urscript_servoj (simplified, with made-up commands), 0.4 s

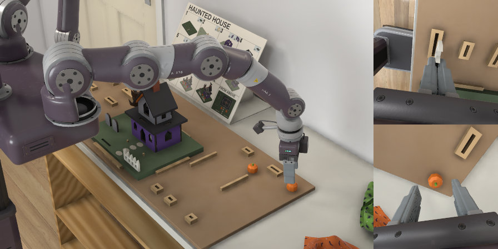R joints 22 94 -15 54 0 41 29, 585 -398 75, 9 -4 -100, 78 63 5, 55. L joints 27 56 15 125 1 -16 -117, 287 306 87, 0 0 -100, 100 1 0, 6. Torso joints 849. Base. Camera -433 -1339 1107, 49 69 -54, 81 -59 -2
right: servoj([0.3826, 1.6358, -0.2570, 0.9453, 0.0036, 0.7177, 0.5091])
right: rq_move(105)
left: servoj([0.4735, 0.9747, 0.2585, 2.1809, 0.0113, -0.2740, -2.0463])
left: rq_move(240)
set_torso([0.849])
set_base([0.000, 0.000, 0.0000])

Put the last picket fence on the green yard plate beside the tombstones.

right: servoj([0.3829, 1.6328, -0.2563, 0.9504, 0.0043, 0.7145, 0.5083])
left: servoj([0.0121, 0.9316, 0.2993, 2.2225, -0.0057, -0.3113, -1.5692])
left: rq_move(255)
